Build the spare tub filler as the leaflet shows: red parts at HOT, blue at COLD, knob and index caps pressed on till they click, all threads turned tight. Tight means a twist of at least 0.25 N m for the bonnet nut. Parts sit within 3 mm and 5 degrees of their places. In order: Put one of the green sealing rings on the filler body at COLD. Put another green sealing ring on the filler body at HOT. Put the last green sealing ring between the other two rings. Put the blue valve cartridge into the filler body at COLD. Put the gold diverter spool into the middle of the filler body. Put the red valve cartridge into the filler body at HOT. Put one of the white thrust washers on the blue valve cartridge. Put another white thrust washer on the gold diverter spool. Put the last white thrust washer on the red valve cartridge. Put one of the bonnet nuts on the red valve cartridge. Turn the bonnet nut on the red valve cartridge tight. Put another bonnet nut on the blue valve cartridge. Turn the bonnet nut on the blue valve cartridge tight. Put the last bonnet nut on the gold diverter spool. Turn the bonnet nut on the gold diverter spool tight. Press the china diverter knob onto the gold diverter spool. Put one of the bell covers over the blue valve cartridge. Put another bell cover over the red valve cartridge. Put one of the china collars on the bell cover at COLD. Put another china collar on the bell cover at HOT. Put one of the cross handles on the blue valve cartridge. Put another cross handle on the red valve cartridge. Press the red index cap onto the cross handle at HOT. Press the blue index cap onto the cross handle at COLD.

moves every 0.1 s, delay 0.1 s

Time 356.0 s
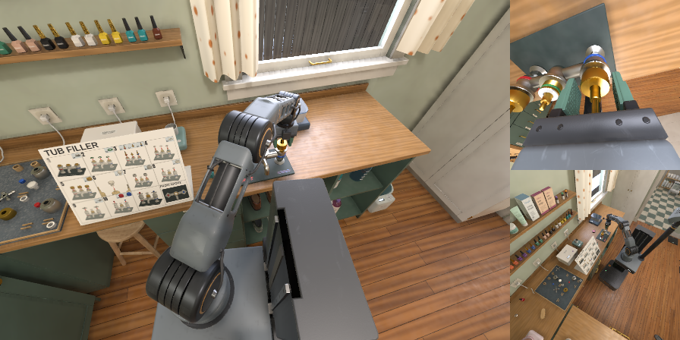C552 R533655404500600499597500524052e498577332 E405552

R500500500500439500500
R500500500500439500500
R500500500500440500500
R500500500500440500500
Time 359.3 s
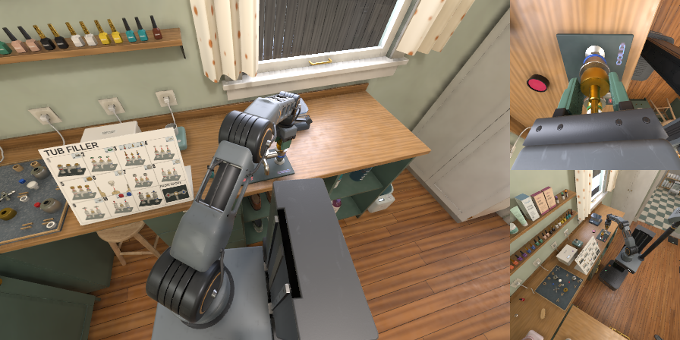C552 R533656404499600499533500406044e499577333 E405552

R500500500499561499500
R500500500499560500500
R500500500500560500500
R500500500500560500500
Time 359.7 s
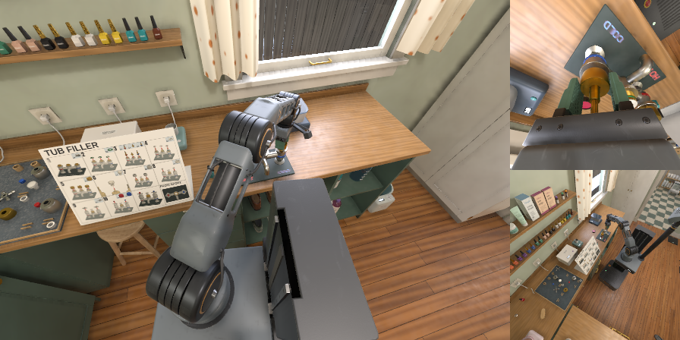C552 R533656405500600499457499410044e499577333 E405552

R500500500500560500500
R500500500500561500500
R500500500500557500510
R500500500500536500508
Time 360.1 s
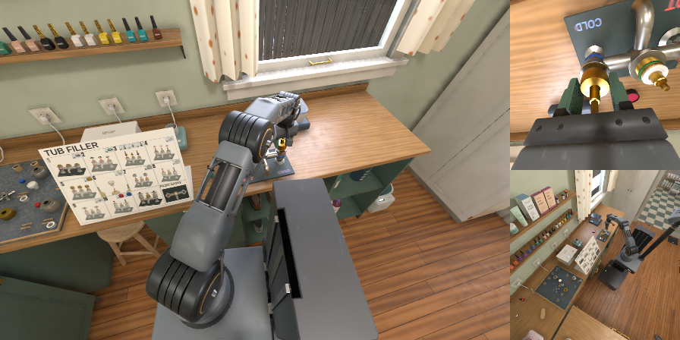C552 R533656405499600500401499487044e499577333 E405552

R500500500500513500500
hold
hold
hold
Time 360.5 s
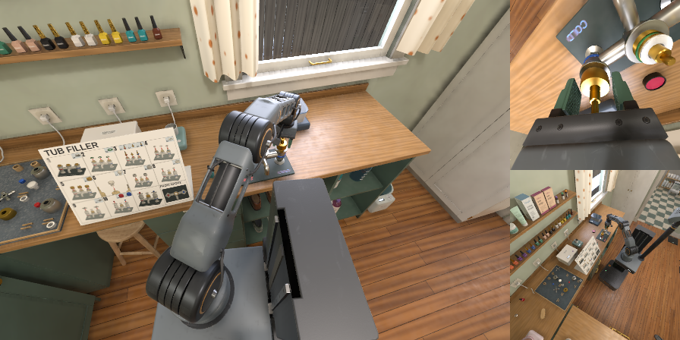C552 R533656405499600500402500520052e499577333 E405552

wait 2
R499500500500475500500
R499500500500450500500
R500500500500440500500
R500499500500440500500
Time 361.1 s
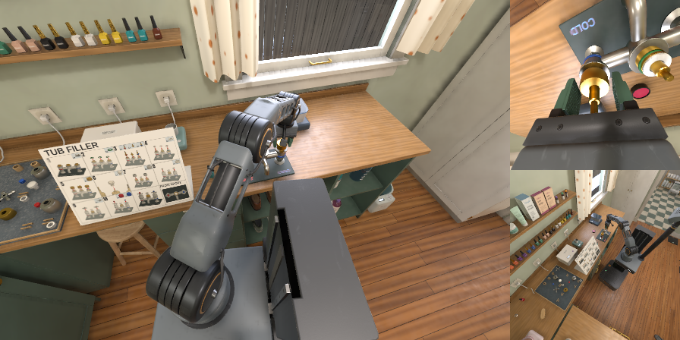C552 R532656405499600500401499484052e498577333 E405552

R500500500500440500500
R500500500500440500500
R500500499500440500500
R500500499500440501500
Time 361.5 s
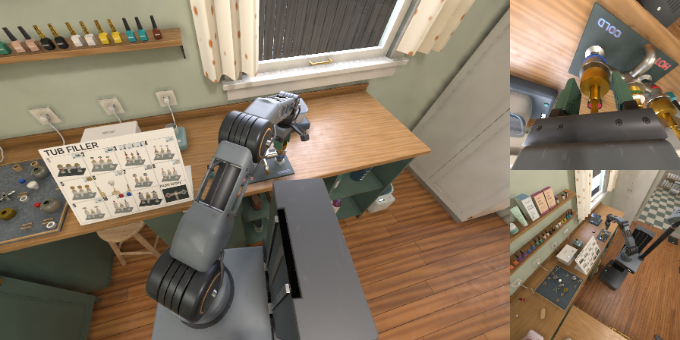C552 R532656405500600500450499413052e498577333 E405552

R500500500500440501500
R500500500500440500500
R500500500500440500500
R500499500500439500500
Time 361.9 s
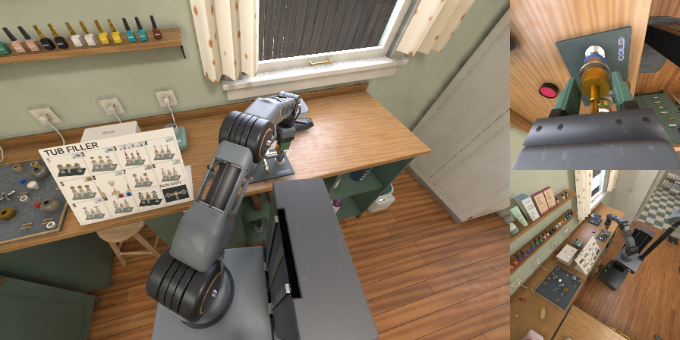C552 R532656404499600499536500407052e498577332 E405552

R500500500500440500500
R500500500500440500500
R500500500500440500500
R500500500500439500500
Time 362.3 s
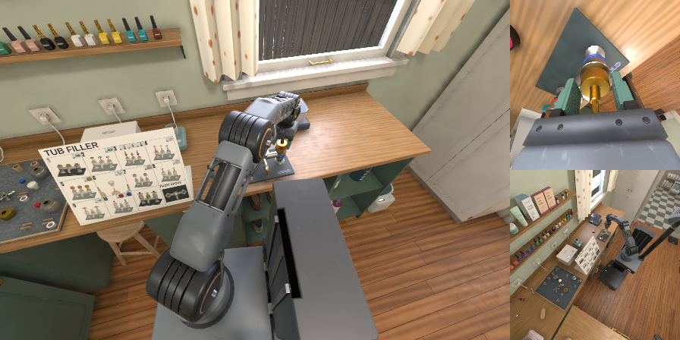C552 R533656404499600499595500469052e499577333 E405552

R500500500500439500500
R500500500500440500500
R500500500500440500500
R500500500500440500500
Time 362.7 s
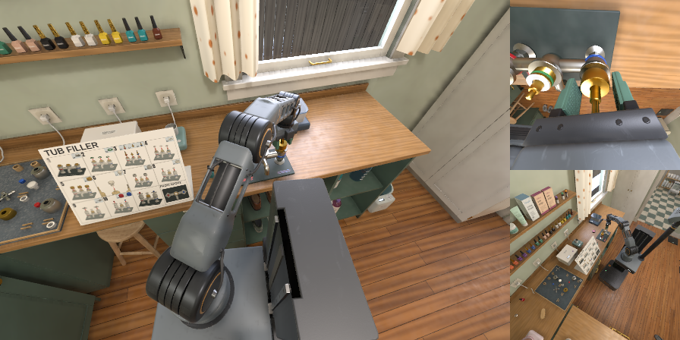C552 R533656405500600499583501555052e498577333 E405552

R500499500500440500500
R500499500500440500500
R500500500500440501500
R500500500500440501500
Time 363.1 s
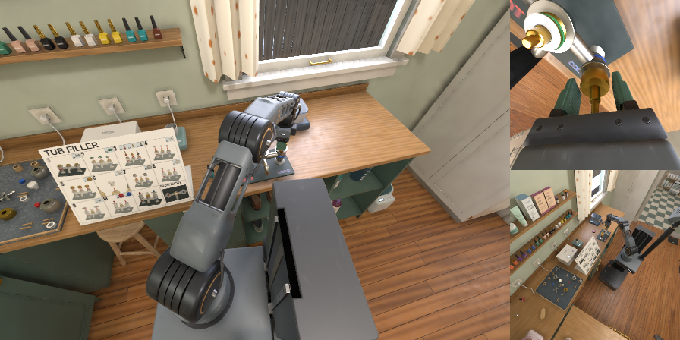C552 R533656405500600499510501600052e498577333 E405552

R500500500500440500500
R500500500500444500480
R499500500500464500500
R500500500
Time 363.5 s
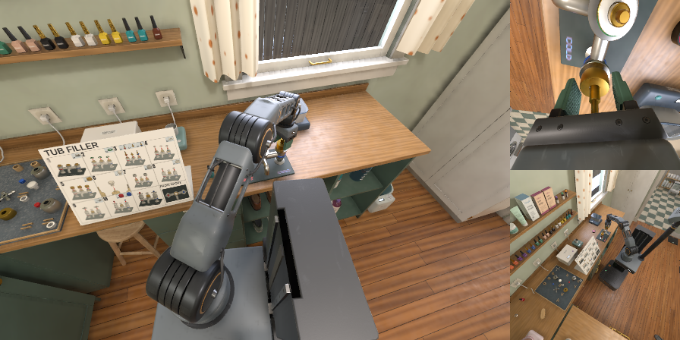C552 R533656405500600499438500578052e499578333 E405552

hold
hold
hold
R500500500500504500500
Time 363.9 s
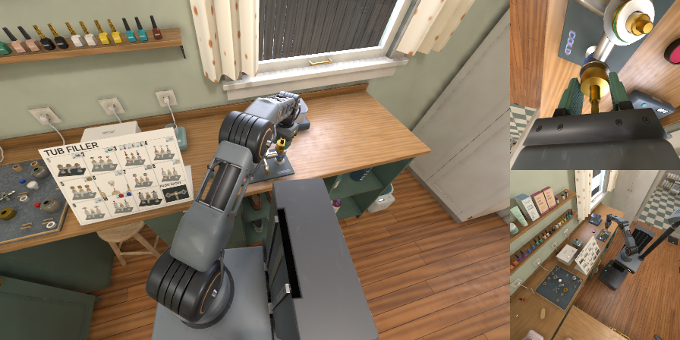C552 R533656405500600499423500563044e499577333 E405552

R500500500500524500500
R500500500500547500500
R500500500500558500500
R500500500500560500500
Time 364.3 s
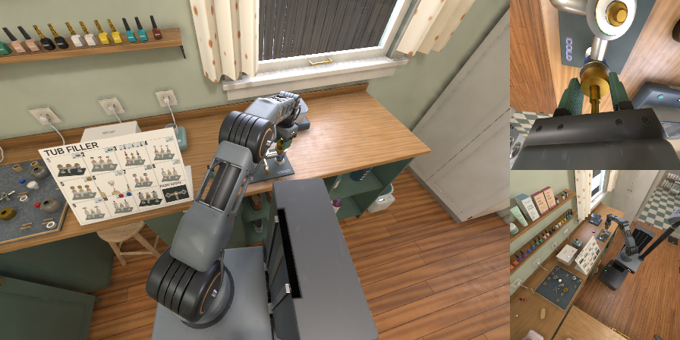C552 R533656405499600499449500586044e499577333 E405552

R500500500500561499500
R500500500500561499500
R500500500500560500500
R500500500500560500500
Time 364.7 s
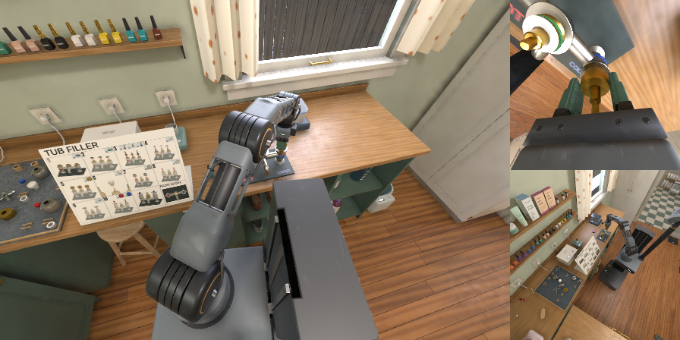C552 R533656405500600499525501597044e499577333 E405552

R500500500500560500500
R500500500500560500500
R500500500500561500500
R500500500500561500500
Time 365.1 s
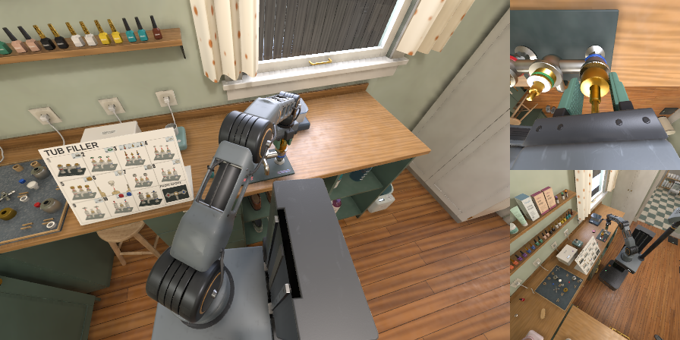C552 R533656404499600499595501532044e499577333 E405552

R500500500500560500500
R500500500500560500500
R500500500500560499500
R500500500499560499500
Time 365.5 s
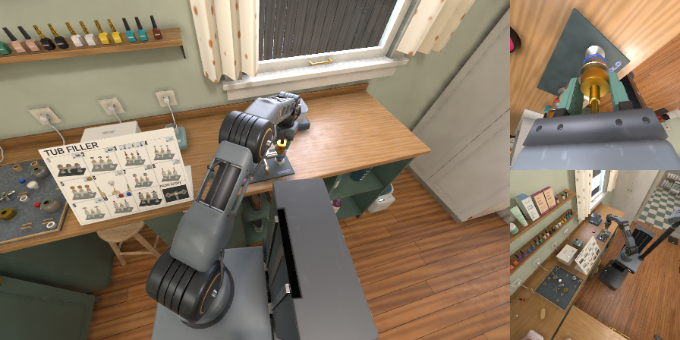C552 R533656404499600500584500446044e499577333 E405552

R500500500499560500500
R500500500500561500500
R500500500500561499500
R500500500500560499500
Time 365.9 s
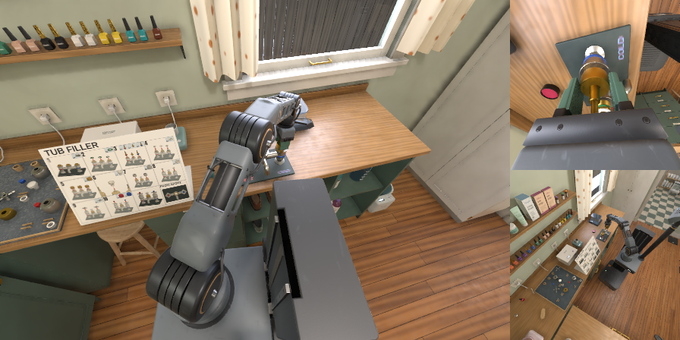C552 R533656404499600499511500401044e499577333 E405552

R500500500500560500500
R500500500500560500500
R500500500500560500500
R500500500500560500500
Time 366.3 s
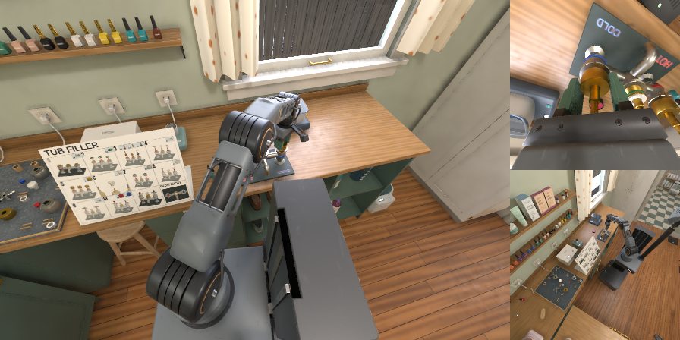C552 R533656405499600500430499429044e499577333 E405552

R500500500500560500500
R500500500500557500510
R500500500500536500509
R500500500500513500500
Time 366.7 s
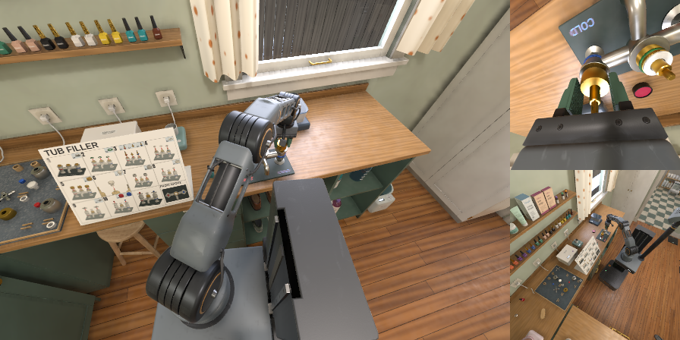C552 R533656405499600500400499508043e499577333 E405552

hold
hold
hold
hold
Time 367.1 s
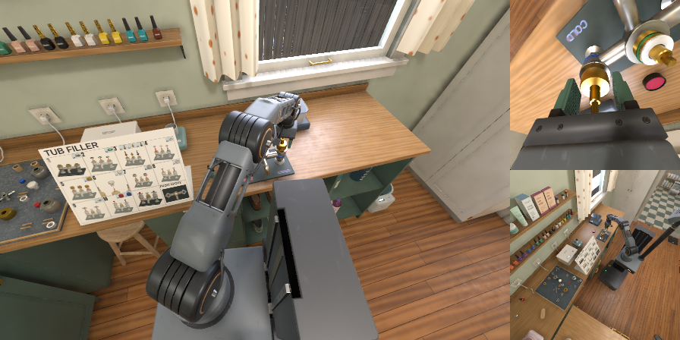C552 R533656405499600500402500519052e499577333 E405552

hold
R499500500500475500500
R499500500500451500500
R500500500500441500500
R500500500500440500500
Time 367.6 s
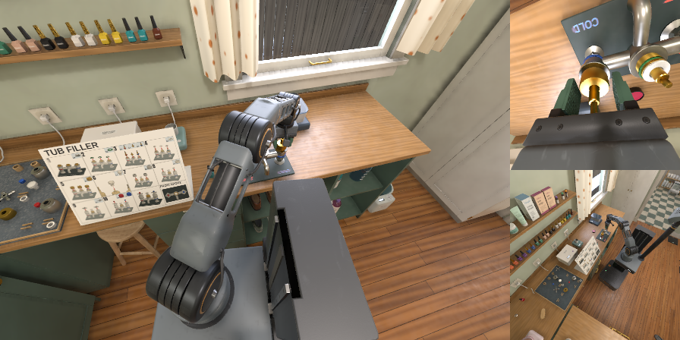C552 R532656405499600500404499474052e498577333 E405552

R500500500500440500500
R500500499500440500500
R500499499500440500500
R500499500500440500500
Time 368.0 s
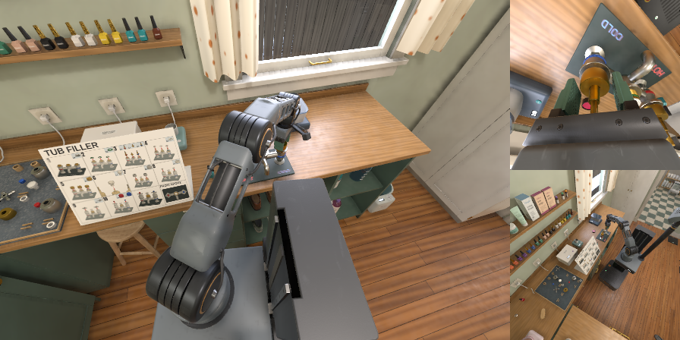C552 R532656404500600500460499409052e498577333 E405552

R500500500500439500500
R500501500499440500500
R500500500499440500500
R500500500500440501500
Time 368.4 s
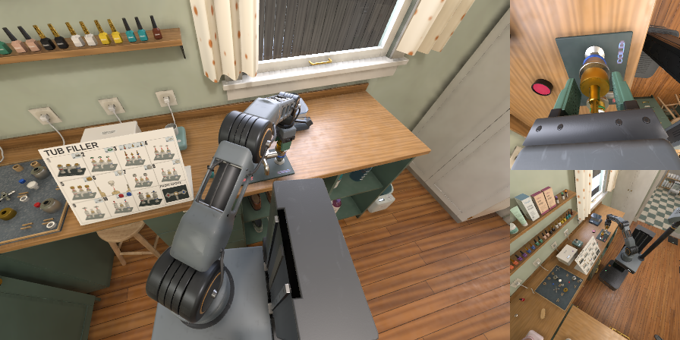C552 R533656404500600499546499411052e498577333 E405552

R500500500500440501500
R500500500500439500500
R500500500500439500500
R500499500500440500500
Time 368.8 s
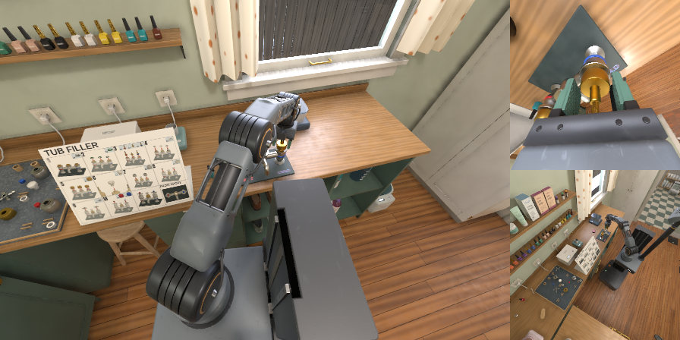C552 R532656405500600499598500480052e499578333 E405552

R500500500500440500500
R500500500500440500500
R500500500500440500500
R500500500500440501500
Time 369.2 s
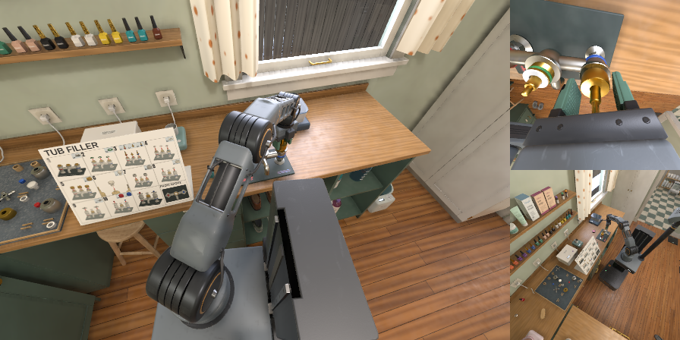C552 R533656405500600499577501564052e498577333 E405552

R500500500500439501500
R500500500500439500500
R500499500500440500500
R500499500500440500500
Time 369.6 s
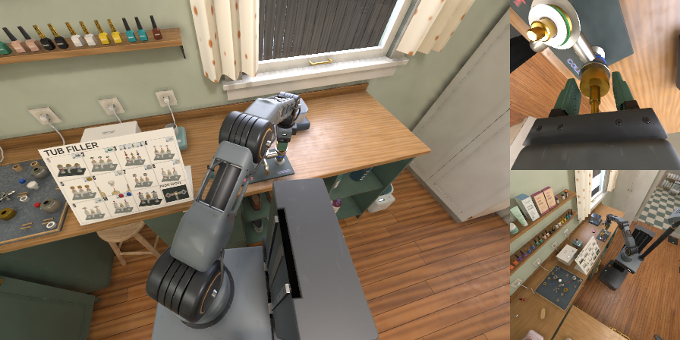C552 R533656405499600499509501600052e499578333 E405552

R500500500501440500500
R500500500501444500480
R500500500500465500500
R500500500499487500500
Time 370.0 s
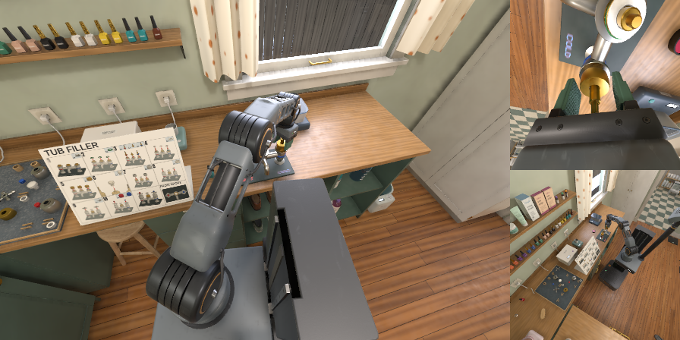C552 R533656405500600500426500567052e498577333 E405552

hold
hold
hold
R499500500501504500500
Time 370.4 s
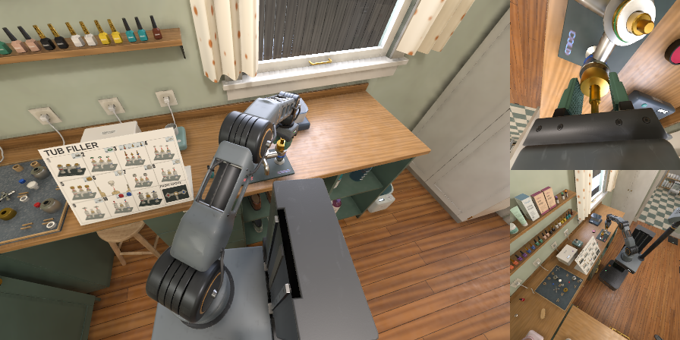C552 R533656405500600499422500563044e498578333 E405552

R499500500501525500500
R500500500500547500500
R500500500500558501500
R499500500500560500500
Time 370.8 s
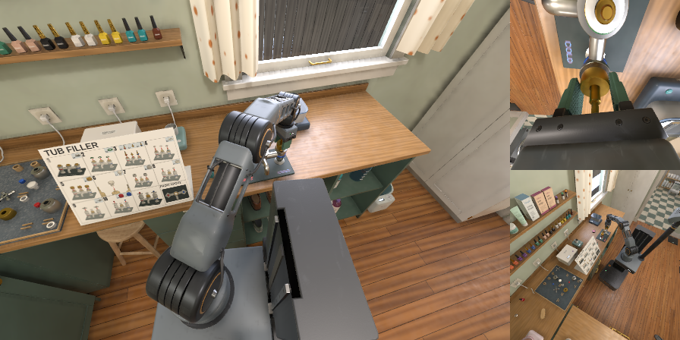C552 R533656405500600499459501591044e498577333 E405552

R499500500500560500500
R499500500500560500500
R499500500500561500500
R499500500500560500500
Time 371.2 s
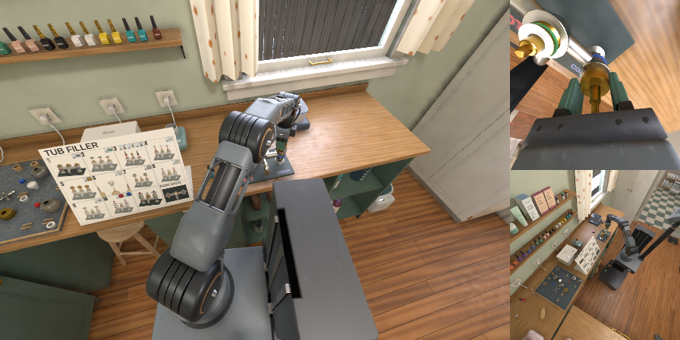C552 R533656404499600499545501590044e498577333 E405552

R499500500500560499500
R500500500500560499500
R500500500500561499500
R500500500500560499500
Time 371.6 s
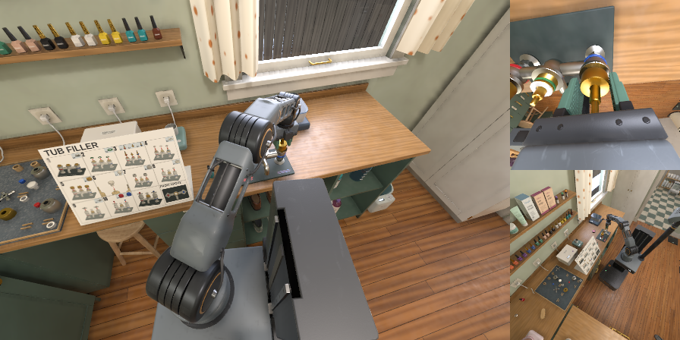C552 R533656404499600499595501532044e499578333 E405552

R500500500500560499500
R500500500500561499500
R500500500500561499500
R500500500500560499500
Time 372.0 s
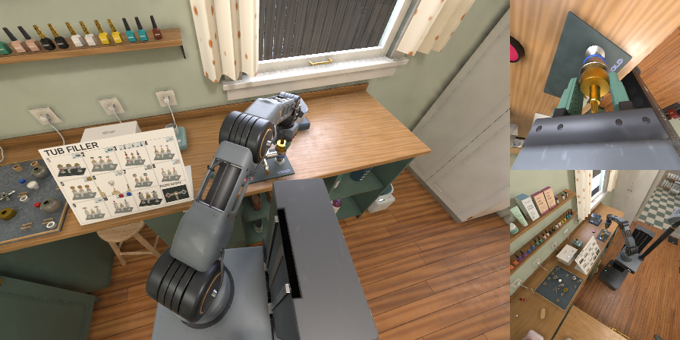C552 R533656404499600499578500437044e499577333 E405552

R500500500499560499500
R500500500499560500500
R500500500499561500500
R500500500499560500500
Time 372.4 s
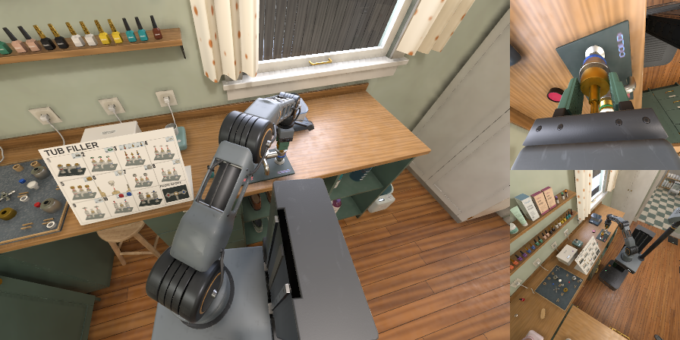C552 R533656404499600500511500401044e499577333 E405552

R500500500499560500500
R500500500499560500500
R500500500499560500500
R500500500500560500500
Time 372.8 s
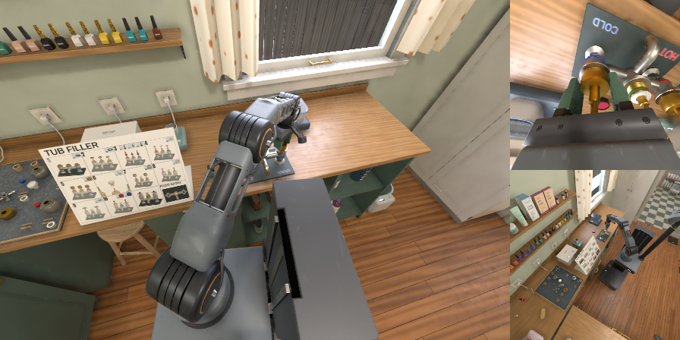C552 R533656405499600500430499429044e499577333 E405552

R500500500500560500500
R500500500500557500510
R500500500500536500508
hold
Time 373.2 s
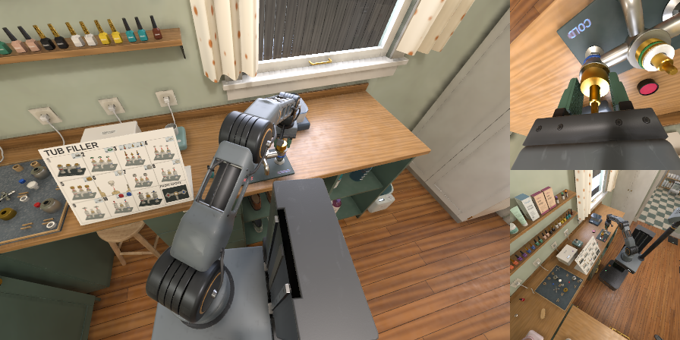C552 R533656405499600500401500515045e499578333 E405552

hold
R500500500500500500500
hold
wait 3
R499500500500478500500
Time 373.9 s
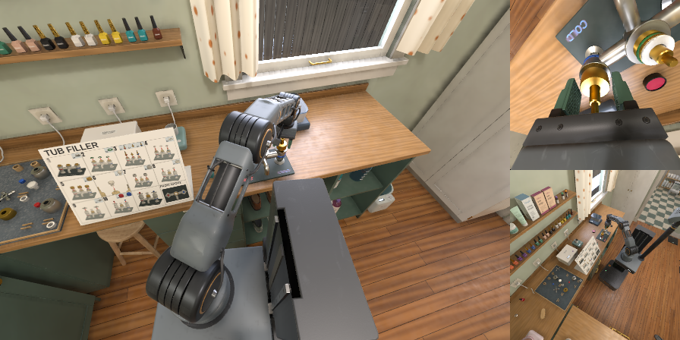C552 R533656405499600500402500520052e499578333 E405552

R499500499500456500500
R500500499500447500500
R500499500500447500500
R500500500500447500500
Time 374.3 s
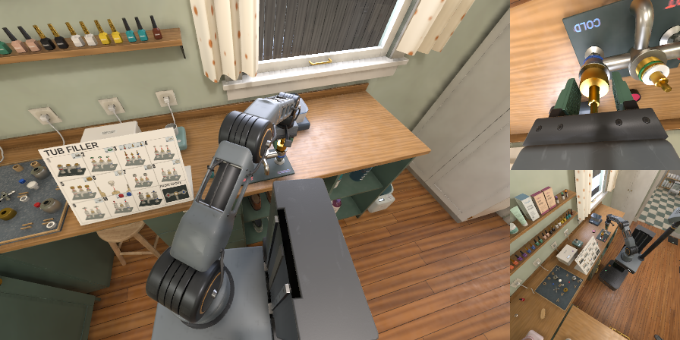C552 R532656404500600500405499469052e499577333 E405552

R500500500500447500500
R500500500500447500500
R500500500500447500500
R500500500500447501500
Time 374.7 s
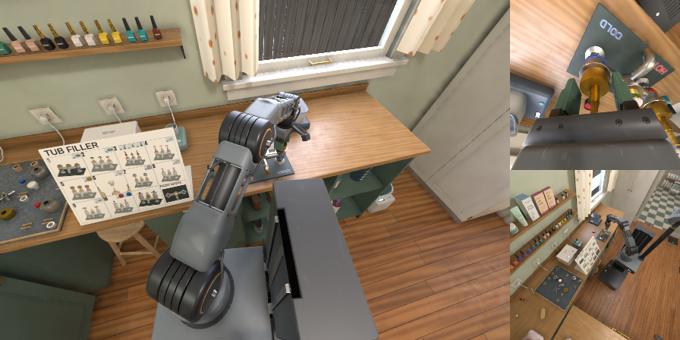C552 R532656405500600500455499411052e498577333 E405552

R500499500500447501500
R500500500500448500500
R500500499500447500500
R500500499500447500500
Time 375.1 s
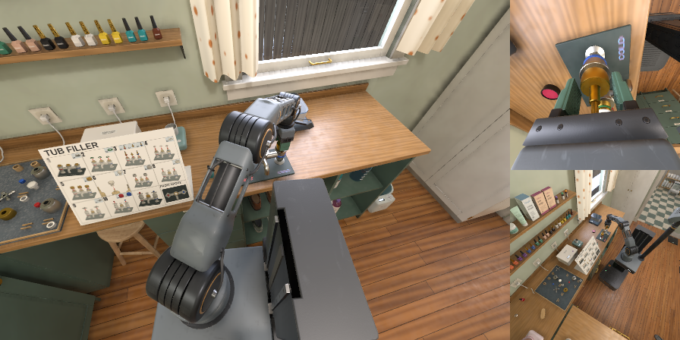C552 R532656405499600500522500402052e499577333 E405552

R500500500500447500500
R500500500500447500500
R500500500500451500480
R500500500500469500500
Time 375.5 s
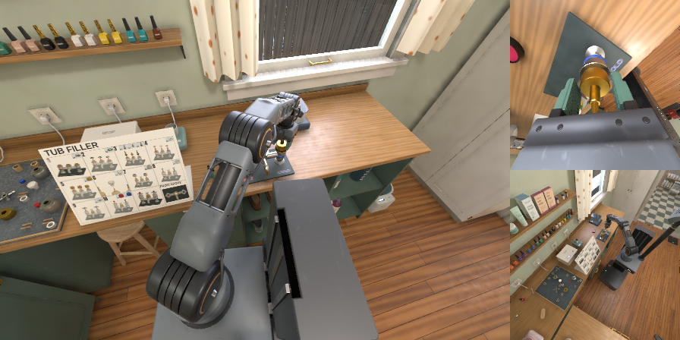C552 R532656404499600499589500455052e499577333 E405552

hold
hold
R500499500500500500500
hold
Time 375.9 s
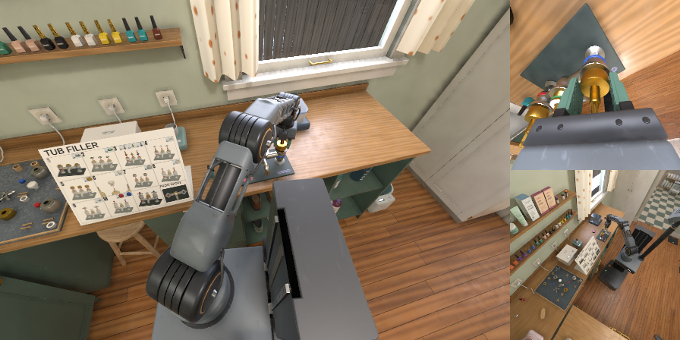C552 R533656404500600499598500481044e499577333 E405552

R500499500500503500500
R500499500500521500500
R500500500500541500500
R500500500500551500500
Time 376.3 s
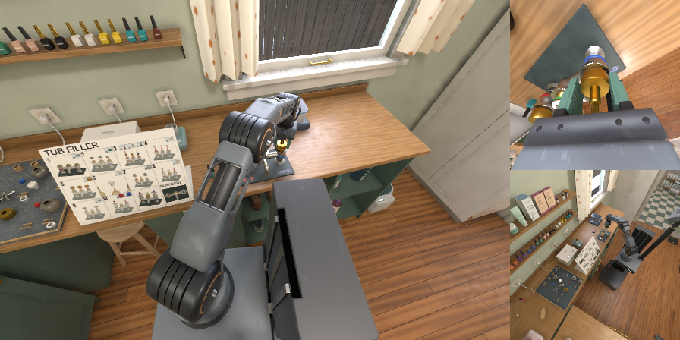C552 R533656404500600499597500476044e499578333 E405552

R500500500500552500500
R500500500500552500500
R500500500500552499500
R500500500500552499500
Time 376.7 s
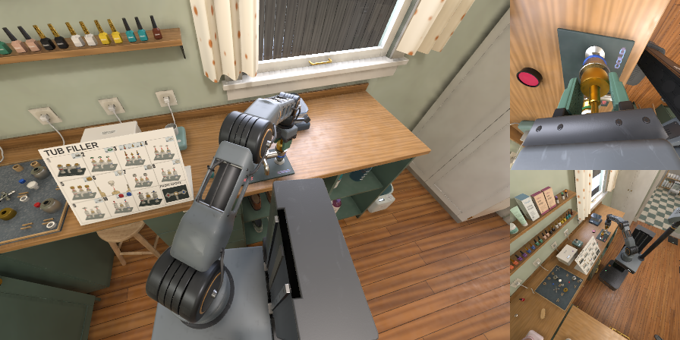C552 R533657404499600499548500412044e499578333 E405552

R499500500500551500500
R499500500500551500500
R499500500500552500500
R500500500500552500500
